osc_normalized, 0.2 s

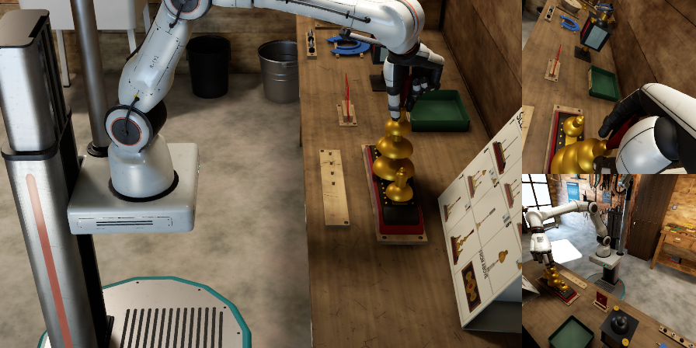R 665 -25 238, 1 -1 -100, 52 85 0, 30, tips 21 41 177, 34 92 178, 9 92 178, -14 57 94, -30 55 84. Base. Camera 325 -1452 1040, 1 82 -57, 100 -2 -1

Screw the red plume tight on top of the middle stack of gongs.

[0.002, -0.002, -0.003, 0.004, 0.002, 0.469, 0.56, 0.000, 0.000, 0.000, 0.000, 0.000, 0.000, 0.000, 0.000, 0.000, 0.000, 0.000, 0.000, 0.000, 0.000, 0.000, 0.000, 0.000, 0.000]
